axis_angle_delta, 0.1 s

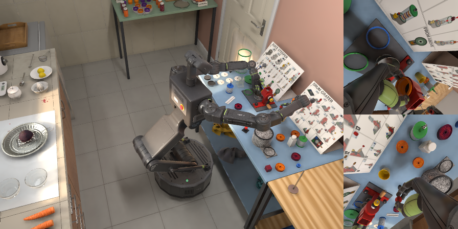R 541 -356 185, 13 91 -40, -17 -38 -91, 11, tips 16 37 123, 24 63 125, 6 62 125, -10 43 56, -22 42 51. L 616 -117 116, -21 -98 -3, -18 1 98, 50, tips 15 -15 124, 24 -79 126, 7 -80 125, -10 -43 56, -22 -42 51. Base. Camera -804 -1212 1569, 34 60 -72, 87 -49 0

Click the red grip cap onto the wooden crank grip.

right position: 1.2 2.7 -0.7; rotation: 0.96 0.04 -0.26 9.7; gripper: 0.0; thumb: 0.1 0.9 -0.3; index: -0.1 -0.5 -0.1; middle: 0.0 -0.6 -0.2; ring: 0.0 0.0 0.0; little: 0.0 0.0 0.0
left position: 0.0 0.0 0.0; rotation: -0.94 0.27 -0.21 0.1; gripper: 3.4; thumb: 0.3 -3.6 -1.0; index: -0.2 1.9 -0.4; middle: 0.0 1.9 -0.6; ring: 0.0 0.1 0.0; little: 0.1 0.0 0.0
base: 0.0 0.0 0.0
